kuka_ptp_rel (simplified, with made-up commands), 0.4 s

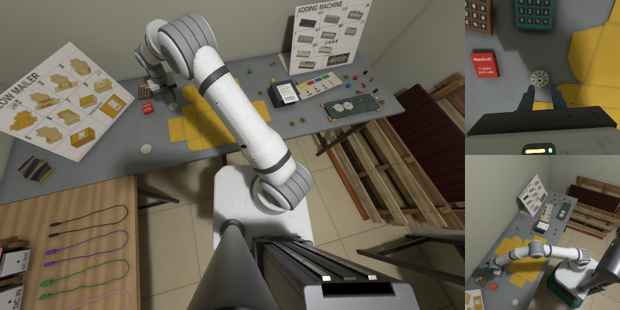R joints -44 53 73 0 55 18, 536 456 64, -1 -1 -100, 43 -90 0, 32. Torso joints 491. Base. Camera -20 149 696, 36 -1 -93, -1 -100 0

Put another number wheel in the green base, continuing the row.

PTP_REL {A1 -0.09, A2 1.00, A3 -0.21, A4 0.00, A5 -0.80, A6 0.09}
